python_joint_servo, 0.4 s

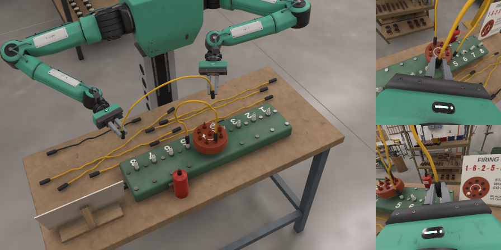R joints 117 101 -146 135 -36 -27 102, 497 -384 224, 96 23 -18, 24 -97 7, 15. L joints 92 34 -99 136 31 -71 81, 501 7 264, 69 -41 -59, -55 -84 -5, 16. Torso joints 724. Base. Camera 1542 -560 1320, -63 27 -72, 44 90 -5
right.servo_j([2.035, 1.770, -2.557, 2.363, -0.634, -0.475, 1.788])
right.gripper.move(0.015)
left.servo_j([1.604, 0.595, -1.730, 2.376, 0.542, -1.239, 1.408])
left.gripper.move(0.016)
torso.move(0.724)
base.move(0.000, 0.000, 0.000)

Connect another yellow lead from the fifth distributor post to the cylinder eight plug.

right.servo_j([1.821, 1.548, -2.577, 2.274, -0.981, -0.765, 2.214])
right.gripper.move(0.000)
left.servo_j([1.519, 0.492, -1.748, 2.265, 0.401, -1.245, 1.476])
left.gripper.move(0.000)
